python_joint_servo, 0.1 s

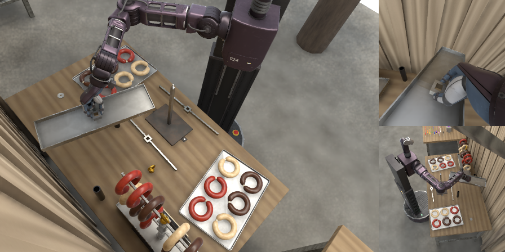R joints 8 88 -10 97 65 -55 77, 478 -485 284, 27 30 -92, 60 -79 -9, 13, tips 12 22 104, 12 58 105, 6 38 53, -8 34 48, -18 34 44. Torso joints 708. Base. Camera 947 -128 1158, -51 -1 -86, -22 97 12
arm.servo_j([0.135, 1.527, -0.183, 1.697, 1.129, -0.964, 1.339])
arm.gripper.move(0.013)
arm.move_thumb(0.012, 0.022, 0.104)
arm.move_index(0.012, 0.058, 0.105)
arm.move_middle(0.006, 0.038, 0.053)
arm.move_ring(-0.008, 0.034, 0.048)
arm.move_little(-0.018, 0.034, 0.044)
torso.move(0.708)
base.move(0.000, 0.000, 0.000)

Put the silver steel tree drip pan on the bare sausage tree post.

arm.servo_j([0.185, 1.731, -0.285, 1.761, 1.510, -0.784, 1.041])
arm.gripper.move(0.000)
arm.move_thumb(0.017, 0.057, 0.088)
arm.move_index(0.019, 0.022, 0.087)
arm.move_middle(0.006, 0.037, 0.054)
arm.move_ring(-0.008, 0.035, 0.047)
